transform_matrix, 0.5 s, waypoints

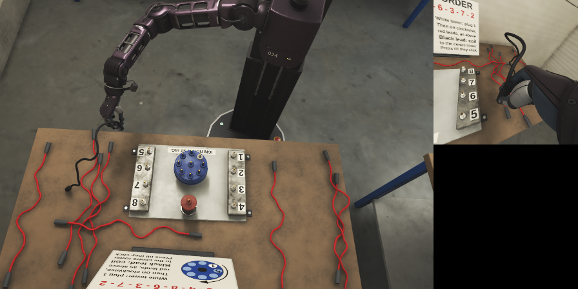R 497 -489 1033, 16 35 -92, 91 -42 -1, 10, tips 9 29 105, 19 52 108, 3 51 109, -8 34 55, -18 32 50. Base. Camera 979 -81 2069, -44 -5 -90, -27 96 8
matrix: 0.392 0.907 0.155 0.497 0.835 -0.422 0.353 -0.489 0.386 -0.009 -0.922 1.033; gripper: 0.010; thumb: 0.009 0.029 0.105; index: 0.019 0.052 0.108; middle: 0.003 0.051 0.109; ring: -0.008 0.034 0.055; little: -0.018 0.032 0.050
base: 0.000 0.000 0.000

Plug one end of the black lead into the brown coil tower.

matrix: 0.347 0.927 0.144 0.577 0.853 -0.376 0.361 -0.386 0.389 -0.002 -0.921 1.030; gripper: 0.000; thumb: 0.013 0.057 0.092; index: 0.017 0.039 0.104; middle: 0.004 0.037 0.102; little: -0.017 0.032 0.050
